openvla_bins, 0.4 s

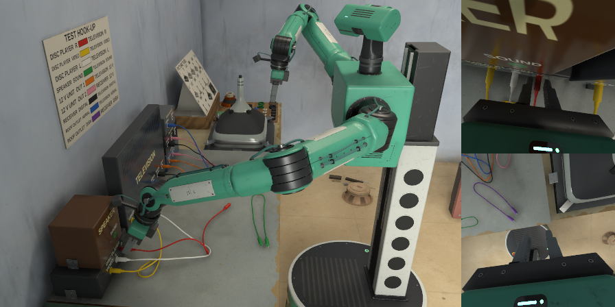R 171 -226 1663, -12 88 45, 12 -44 89, 30. L -297 270 1198, -48 76 44, 11 -44 89, 22. Base. Camera 809, -2 -90 -44

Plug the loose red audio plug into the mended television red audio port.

128 128 128 128 128 128 69 131 124 127 128 128 128 52 128 128 128
